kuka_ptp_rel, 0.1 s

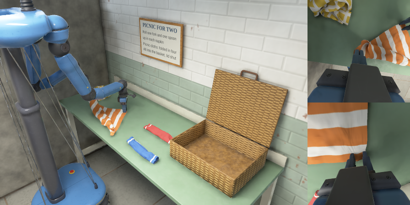R joints -12 15 73 0 -88 -126, 518 -126 834, 0 0 -100, 68 73 0, 25. L joints -27 -18 136 -8 -102 25, 348 112 993, 31 0 -95, 1 -100 0, 2. Torso joints 782. Base. Camera -393 -1532 1772, 58 67 -47, 75 -67 -3

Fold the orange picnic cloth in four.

R: PTP_REL {A1 0.06, A2 -0.05, A3 0.07, A4 -0.06, A5 -0.05, A6 -0.05}
R: GRIP(20.1)
L: GRIP(3.1)
